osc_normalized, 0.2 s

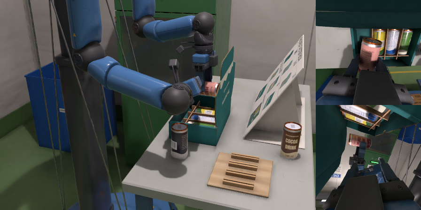R 336 -76 1028, -13 97 -19, -87 -21 -44, 66. L 359 66 976, 6 -6 -100, -19 -98 5, 49. Base. Camera 626 -1092 1447, -33 85 -42, 94 35 -2

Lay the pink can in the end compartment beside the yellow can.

[-0.010, -0.015, 0.001, 0.029, 0.217, -0.085, -0.40, 0.064, 0.037, -0.063, 0.046, 0.062, 0.189, 0.03, 0.000, 0.000, 0.000]
